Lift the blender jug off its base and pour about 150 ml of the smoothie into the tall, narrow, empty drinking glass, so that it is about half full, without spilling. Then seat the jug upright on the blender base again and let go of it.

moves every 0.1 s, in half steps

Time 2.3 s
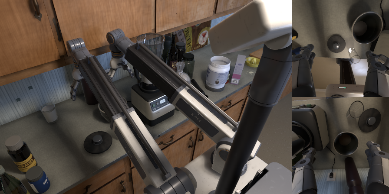C538 R462657487500600500419500441126t500425646i512574647m488574647e480606473 L423658466500600500581500558126t500575645i512426647m488426647e436606446

R503498499 L503498499
R498498495 L496496494
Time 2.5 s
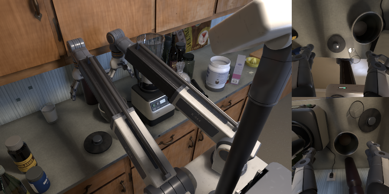C538 R462657487500600500419500441126t500425646i512574647m488574647e480606473 L423659466500600500581500558126t500575645i512426647m488426647e436606446

R491496490 L488496487
R481496481 L478496479
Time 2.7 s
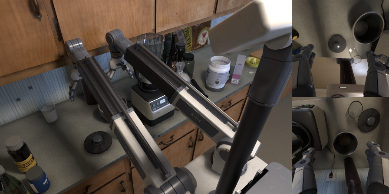C538 R461657486500600500419500441126t500425646i512574647m488574647e479606473 L421658464500600500581500558126t500575645i512426647m488426647e435606446

R479496471 L472498471
R483498460499502502500 L474498465499504502500
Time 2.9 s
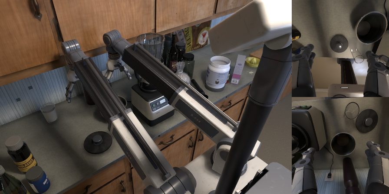C538 R458657483500600500419500441126t500425646i512574647m488574647e477606470 L417659461500600500582500558126t500575645i512426647m488426647e432606443

R493500449499506502500 L482500462499510504500
R515506442501512504500 L498500465496518505500
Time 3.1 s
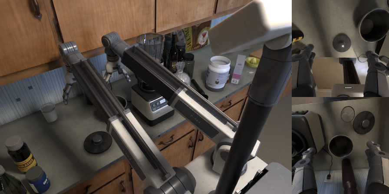C538 R458657477499600500417499444126t500425646i512574647m488574647e477606466 L415659457499600499584502554126t500575645i512426647m488426647e431606440

R538510435499518508500 L515502469493526508500
R573514445498524510500 L538504478492534510500
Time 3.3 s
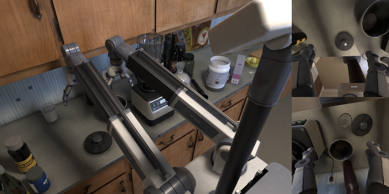C538 R463659470496600500413496450126t500425646i512574647m488574647e482608459 L418659454495600496590506544126t500575645i512426647m488426647e434607438

R605516463498528510500 L557504482491540512500
R622518485499528508500 L572504488489546513500
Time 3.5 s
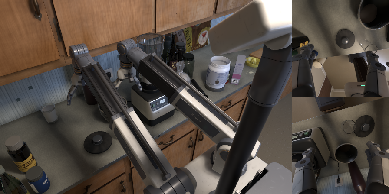C538 R475661467492600500409492460126t500425646i512574647m488574647e494610455 L424660452490599494595511529126t500575645i512426647m488426647e441608437

R631516503500526506500 L583506494486550514500
R630516517499524504500 L592506499486550516500
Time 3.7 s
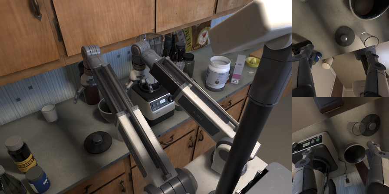C538 R489663469489599501406490469126t500425646i512574647m488574647e509613453 L433661452483598492598518510126t500575645i512426647m488426647e452610437

R630516523499522502500 L599502502486552516500
R630518528499520502500 L602500505486552514500
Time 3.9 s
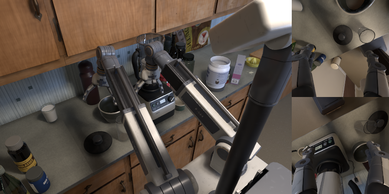C538 R502665472488599501404489476126t500425646i512574647m488574647e521615454 L444661453475596491597524489126t500575645i512426647m488426647e465611437

R630518530499520502500 L604500508484550515500
R626516528500520500500 L605500510484550515500
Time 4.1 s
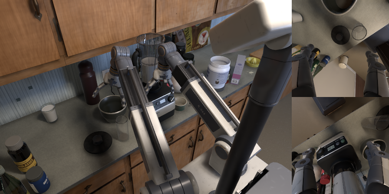C538 R516667475487599502402487484126t500425646i512574647m488574647e534618456 L455662454468594490591528470126t500575645i512426647m488426647e478613437

R624516528503522499500 L607498511484550515500
R625516526501522496500 L606496513483550517500
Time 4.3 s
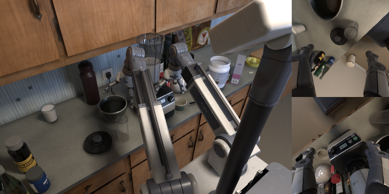C538 R529669478487599504401488492126t500425646i512574647m488574647e545620457 L466661455460591491582531452126t500575645i512426647m488426647e491615438

R625514526501522496500 L605494515484548520500
R623514525501524498500 L603494516484548520500
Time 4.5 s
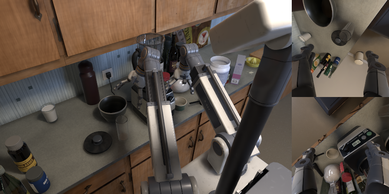C538 R543671482488599505401488500126t500425646i512574647m488574647e555622458 L477661457452587494569534436126t500575645i512426647m488426647e504616438

R623514523499524496500 L599494514484548522500
R623512523498526495500 L595494515484548522500
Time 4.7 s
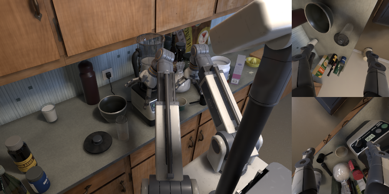C538 R556673484490599505401489509126t500425646i512574647m488574647e565623459 L487660459444583498553534422126t500575645i512426647m488426647e517618437

R624510521498526495500 L591494518485548524500
R625508518498526493500 L586494520487546525500
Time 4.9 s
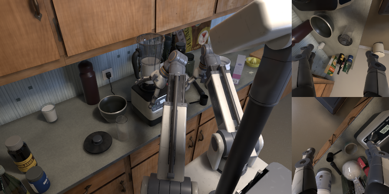C538 R570674487491600505402491519126t500425646i512574647m488574647e575624461 L497660462437577504535534412126t500575645i512426647m488426647e529620436

R626506516498528493500 L582494519486546527500
R625504513498528493500 L577496523487546529500
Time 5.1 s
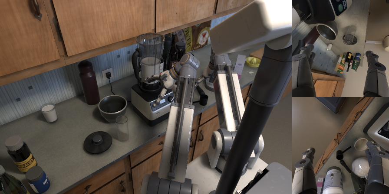C538 R584675489494600505405493529126t500425646i512574647m488574647e584625463 L506659464430571512516531406126t500575645i512426647m488426647e539623434

R626502511496528494500 L571496528489544530500
R625500507496528494500 L564496536491542531500
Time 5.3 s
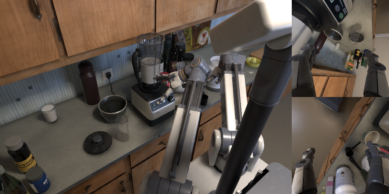C538 R597675490496600503408495539126t500425646i512574647m488574647e594625465 L513659468425563521497528404126t500575645i512426647m488426647e548626433

R624498504496528494500 L557496544492542533500
R612496502496526494500 L545496552492542535500
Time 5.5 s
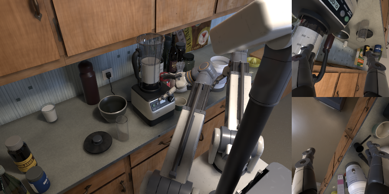C538 R611675491497600502413497549126t500425646i512574647m488574647e604625467 L519658473422554531478523405126t500575645i512426647m488426647e555630432

R597496501496522494500 L533498561493542536500
R573498499497516497500 L521500567493540536500
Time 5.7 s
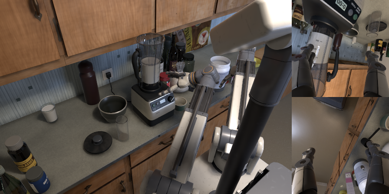C538 R621675491499600501417499555126t500425646i512574647m488574647e612624469 L522658481421544542461517409126t500575645i512426647m488426647e559635433

R550498497497512497500 L512500566494536534500
R529496498499508497500 L505500561496530528500
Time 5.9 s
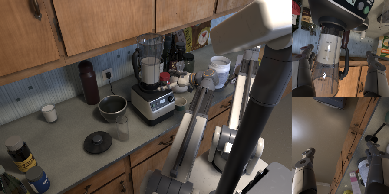C538 R625675491499600500419500559126t500425646i512574647m488574647e617624469 L524658489422536551448509415126t500575645i512426647m488426647e560639435

L500500553498524525500
L498498540500518519500
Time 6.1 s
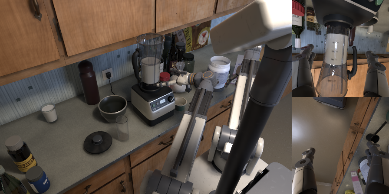C538 R626675491500600500419500559126t500425646i512574647m488574647e618624470 L524658494423529557441503419126t500575645i512426647m488426647e560643437

L498498529500514513500
L496498516500510506500
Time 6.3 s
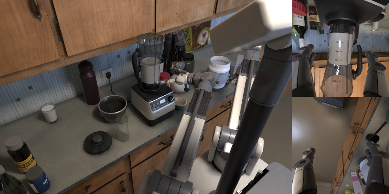C538 R626675491500600500419500559126t500425646i512574647m488574647e618624470 L524658497425527560438500422126t500575645i512426647m488426647e559644438

hold
L499498497
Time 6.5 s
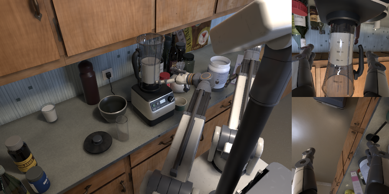C538 R626675491500600500419500559126t500425646i512574647m488574647e618624470 L524658498425526561437500423126t500575645i512426647m488426647e559645438

L501498498500500500500
hold
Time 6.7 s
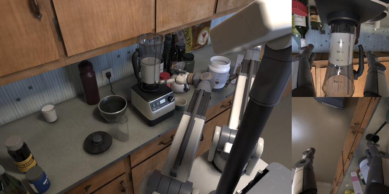C538 R626675491500600500419500559126t500425646i512574647m488574647e618624470 L524658498425526561437500423126t500575645i512426647m488426647e559645438

hold
L497496497
R499494497 L496494494
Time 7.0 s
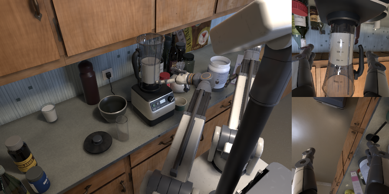C538 R626675491500600500419500559126t500425646i512574647m488574647e618624470 L524658498425526561437500423126t500575645i512426647m488426647e559645438

R497494497
hold
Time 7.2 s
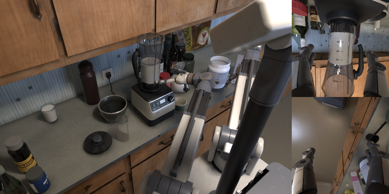C538 R626675491500600500419500559126t500425646i512574647m488574647e618624469 L523658497425526561437500423126t500575645i512426647m488426647e559645437

R499498497
hold
L496498499t500498500i500502500m500502500
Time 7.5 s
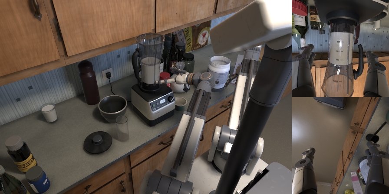C538 R626675491500600500419500559126t500425646i512574647m488574647e618624469 L523658497425526561437500423126t500575645i512426647m488426647e559645437

L490498503t500492503i500506502m500506502
L482496508501500503500t500497500i500503500m500503500
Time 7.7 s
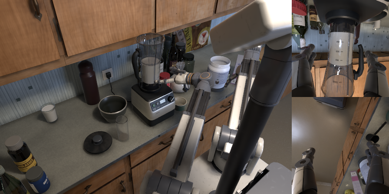C538 R626675491500600500419500559126t500425646i512574647m488574647e618624469 L522658498425526561437500423125t500571647i512429647m488429647e558645438

L474496514t500491503i500507502m500507502
L467496520503502503500t500502499i500498499m500498499
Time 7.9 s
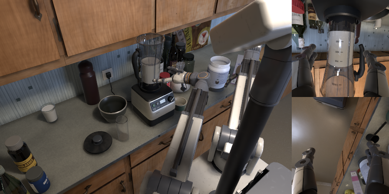C538 R626675491500600500419500559126t500425646i512574647m488574647e618624469 L519657500425525561437500423119t500568647i512432648m488432648e556645439

L459494526503502503500t500495501i500504501m500504501
L453492530503502503500t500504498i500497499m500497499
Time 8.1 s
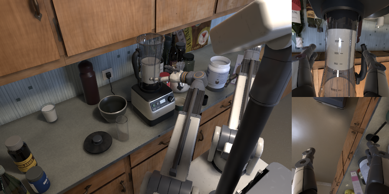C538 R626675491500600500419500559126t500425646i512574647m488574647e618624469 L515657503425523562436500423119t500568647i512432648m488432648e553646441

L451494531503502503500
L456496529
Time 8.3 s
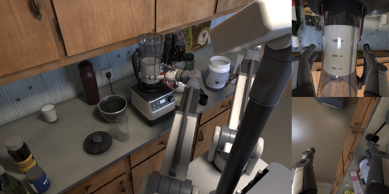C538 R626675491500600500419500559126t500425646i512574647m488574647e618624469 L510657507425522563436499423123t500570646i512430647m488430647e549646444

L464496523502500501500
L472496518502500501500
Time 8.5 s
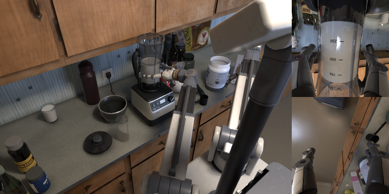C538 R626675491500600500419500559126t500425646i512574647m488574647e618624469 L506656510425521563436500423125t500571646i512429647m488429647e545646447

L481496512
L487498508
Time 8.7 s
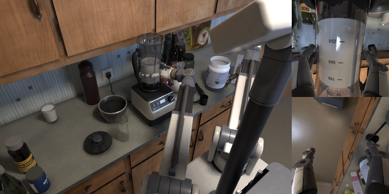C538 R626675491500600500419500559126t500425646i512574647m488574647e618624469 L504656511425521563436500423125t500572646i512429647m488429647e544646448

hold
L498498499
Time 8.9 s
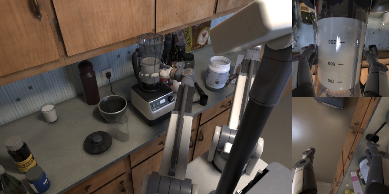C538 R626675491500600500419500559126t500425646i512574647m488574647e618624469 L504656512425521563436500424121t500569646i512431647m488431647e543646449

Lt500495500i500504500m500504500
hold
Lt500495500
Lt500497499i500503499m500503499
Lt500498500i500503500m500503500
Lt500498500i500504500m500504500
Lt500497500i500504500m500504500
